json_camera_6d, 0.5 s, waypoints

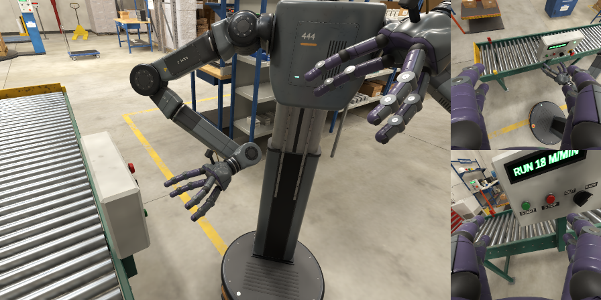R -134 147 763, -79 49 -37, -52 -22 83, 151, tips 22 -88 176, 22 87 176, -22 88 176, -22 -87 176. L 203 -85 428, -76 62 20, -24 -55 80, 151, tips 22 88 176, 22 -88 176, -22 -88 176, -22 88 176. Camera 1611, 3 -85 -52
{"right": {"position": [-0.134, 0.147, 0.763], "rotation": [-0.324, -0.846, -0.424, -0.517, -0.217, 0.828], "gripper": 0.151, "thumb": [0.022, -0.088, 0.176], "index": [0.022, 0.087, 0.176], "middle": [-0.022, 0.088, 0.176], "ring": [-0.022, -0.087, 0.176]}, "left": {"position": [0.203, -0.085, 0.428], "rotation": [-0.600, -0.560, -0.572, -0.243, -0.554, 0.796], "gripper": 0.151, "thumb": [0.022, 0.088, 0.176], "index": [0.022, -0.088, 0.176], "middle": [-0.022, -0.088, 0.176], "ring": [-0.022, 0.088, 0.176]}}

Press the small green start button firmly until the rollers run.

{"done": true}
